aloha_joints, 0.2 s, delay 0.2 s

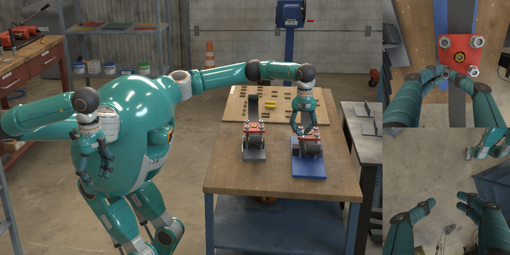R joints 115 136 -63 122 121 -108 -71, 267 -460 233, 0 0 -100, 0 100 0, 40, tips 0 -29 145, 12 28 146, -12 28 146. L joints 106 71 -61 77 -87 102 50, 591 321 130, 0 0 -100, 95 32 0, 6, tips 0 13 145, 12 -9 146, -12 -10 146. Torso joints 384. Base. Camera 1116 -1247 886, -50 76 -41, 84 54 -4
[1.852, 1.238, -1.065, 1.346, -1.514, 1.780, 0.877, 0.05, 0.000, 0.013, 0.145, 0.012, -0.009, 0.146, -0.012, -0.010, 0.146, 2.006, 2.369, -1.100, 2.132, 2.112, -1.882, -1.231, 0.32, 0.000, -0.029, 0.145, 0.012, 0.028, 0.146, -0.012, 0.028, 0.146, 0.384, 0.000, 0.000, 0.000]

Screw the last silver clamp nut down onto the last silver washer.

[1.860, 1.240, -1.073, 1.354, -1.509, 1.776, 0.032, 0.00, 0.000, 0.000, 0.140, 0.012, -0.001, 0.143, -0.012, -0.002, 0.143, 2.008, 2.370, -1.096, 2.130, 2.113, -1.885, -1.232, 0.32, 0.000, -0.029, 0.145, 0.012, 0.028, 0.146, -0.012, 0.027, 0.146, 0.383, 0.000, 0.000, 0.000]
